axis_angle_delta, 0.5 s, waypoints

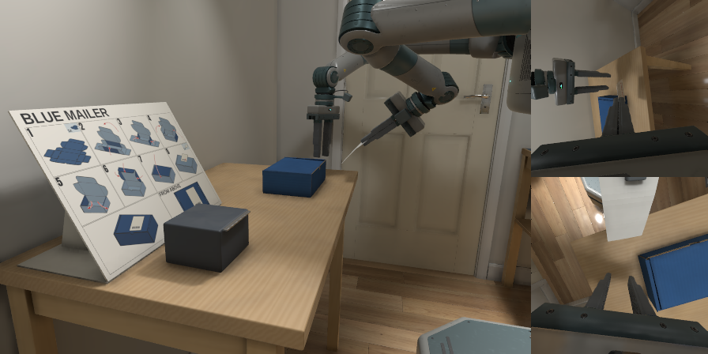R 636 -208 837, 2 4 -100, 45 89 4, 40. L 485 -142 897, 75 -21 -62, -64 -2 -77, 0. Base. Camera 441 1036 1055, 30 -92 -24, -95 -31 0

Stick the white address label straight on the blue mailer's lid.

right position: 2.7 -1.3 4.2; rotation: 0.30 0.22 -0.93 23.0; gripper: 4.1
left position: 3.9 2.0 5.7; rotation: -0.73 0.20 0.66 47.4; gripper: 0.0
base: 0.0 0.0 0.0
